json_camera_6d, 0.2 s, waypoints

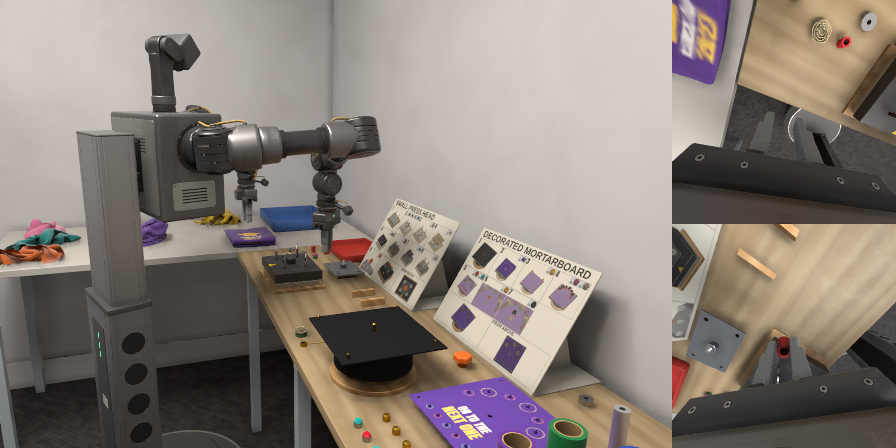R -30 75 1646, -1 97 23, -42 20 -88, 17. L -343 -22 1986, -1 97 23, 48 21 -85, 28. Base. Camera 611, 1 -97 -23
{"right": {"position": [-0.030, 0.075, 1.646], "rotation": [0.906, 0.106, -0.410, -0.424, 0.204, -0.883], "gripper": 0.017}, "left": {"position": [-0.343, -0.022, 1.986], "rotation": [0.879, -0.102, 0.465, 0.476, 0.205, -0.855], "gripper": 0.028}, "base": [0.000, 0.000, 0.000]}

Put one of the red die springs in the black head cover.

{"right": {"position": [-0.075, 0.063, 1.690], "rotation": [0.906, 0.109, -0.409, -0.423, 0.205, -0.883], "gripper": 0.010}, "left": {"position": [-0.343, -0.021, 1.985], "rotation": [0.879, -0.102, 0.465, 0.476, 0.206, -0.855], "gripper": 0.028}, "base": [0.000, 0.000, 0.000]}
